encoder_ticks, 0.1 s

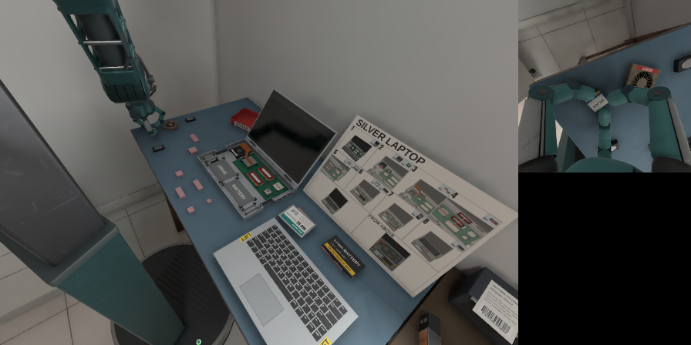R joints -48 17 56 30 -49 101, 365 328 808, 25 -6 -97, 28 -95 13, 24, tips 0 -24 136, 12 7 132, -20 12 137. Torso joints 837. Base. Camera -140 -401 1419, 63 29 -72, 49 -87 8
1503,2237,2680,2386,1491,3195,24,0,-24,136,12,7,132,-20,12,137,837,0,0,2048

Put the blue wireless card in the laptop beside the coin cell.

1504,2184,2772,2347,1480,3275,9,0,-19,134,12,7,132,-13,7,133,837,0,0,2048
